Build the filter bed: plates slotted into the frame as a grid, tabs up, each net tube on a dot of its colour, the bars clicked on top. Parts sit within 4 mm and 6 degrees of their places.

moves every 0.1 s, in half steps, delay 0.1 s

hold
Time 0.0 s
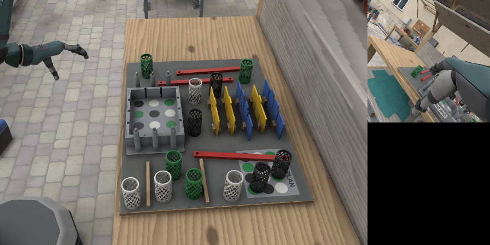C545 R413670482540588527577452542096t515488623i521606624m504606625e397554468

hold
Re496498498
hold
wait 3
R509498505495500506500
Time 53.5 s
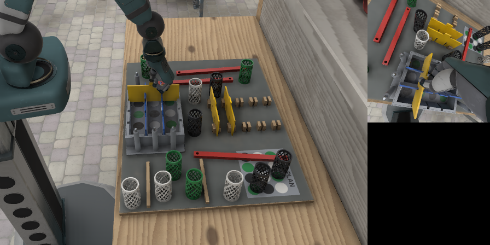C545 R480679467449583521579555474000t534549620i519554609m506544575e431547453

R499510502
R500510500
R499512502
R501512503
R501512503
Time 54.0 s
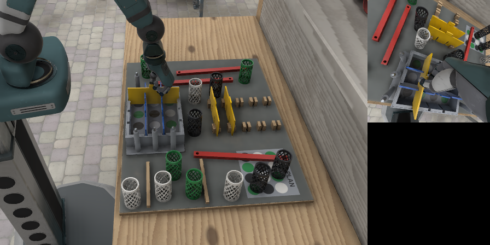C545 R480682468449583521579555474000t534549620i519554609m506544575e434548453

R499510502
R497498501t490506499
R499498502t485507498
Rt481507498
Rt480506498
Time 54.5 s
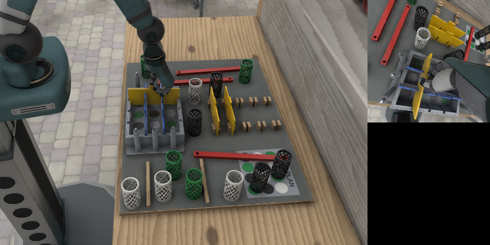C545 R480682467449584521580555474000t533549620i519554609m506544575e434549453

hold
Ri501496498
Rt475484505i501500500
Rt469465506i500499500
Rt466451502i500499500
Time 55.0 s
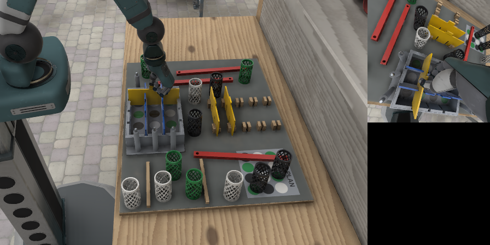C545 R480682467449583521579555474000t529543623i519555610m506544575e434549453

Rt468454493i500499499
Rt489478496
Rt514517503
Rt523534505
Rt517537502
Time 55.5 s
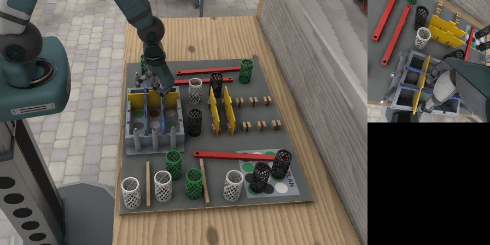C545 R480682468449583521579555474027t507506626i519554609m506544574e434549453

Rt506526497
Rt500515497
Rt499509498
Rt499504499
Rt499505497
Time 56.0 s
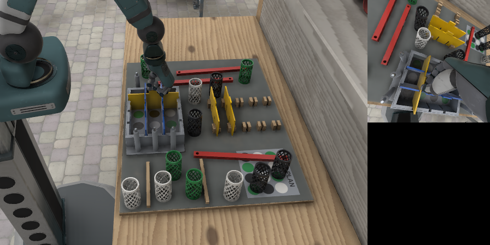C545 R480682468449583521579555474000t517540625i519554609m506544575e434549453

Rt498502498i500503500
R500494500t498461502i501495497m500500499
R500484500500498500500t499459503m500500498
R500480500t500469501i500505498m500500497
R500480500499498502500t500492498
R500486500t500497497i498512501m500500502
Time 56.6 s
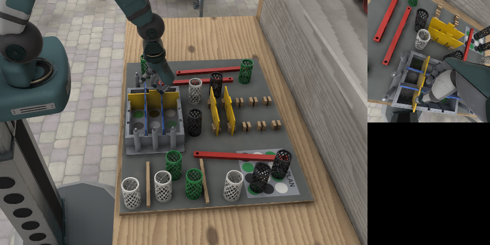C545 R480679468449583520580555475025t515507626i519551606m506544573e432548453

Rt500501493
Rt501507485
Rt501510483
Rt501510487
R502500501t500503494i501496501
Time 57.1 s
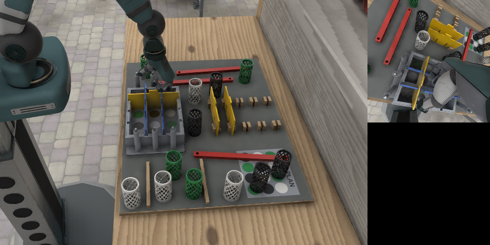C545 R480678468448583520579556475025t516514613i518563607m506544574e431547453

R521494499500498500500t500502498
R544488498500494500500t500505499i500495500
R572490494498488499500i500495500
R596496493498484499500t500505500i500495500
R607500492498482499500t501505500i501495500
